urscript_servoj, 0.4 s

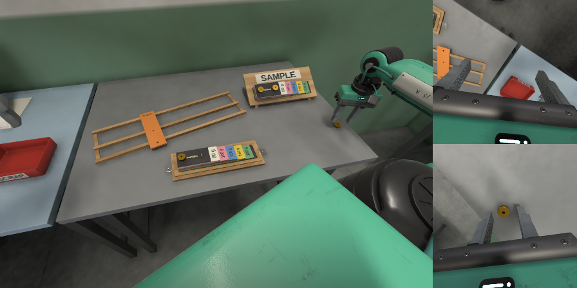R joints 105 116 -103 106 -96 93 -146, 283 -696 46, 0 1 -100, 68 73 0, 40. L joints 117 40 -84 111 -62 104 -104, 462 150 319, 0 0 -100, 0 100 0, 110. Torso joints 546. Base. Camera 117 -45 512, 53 -36 -77, -56 -83 0
servoj([1.8300, 2.0240, -1.7913, 1.8563, -1.6680, 1.6182, -2.5472]) # right
rq_move(161) # right
servoj([2.0381, 0.7037, -1.4614, 1.9416, -1.0785, 1.8100, -1.8233]) # left
rq_move(0) # left
set_torso([0.546])
set_base([0.000, 0.000, 0.0000])

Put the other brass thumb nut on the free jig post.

servoj([1.8329, 2.0167, -1.7944, 1.8306, -1.6739, 1.6124, -2.5660]) # right
servoj([2.0384, 0.7048, -1.4611, 1.9420, -1.0779, 1.8106, -1.8235]) # left
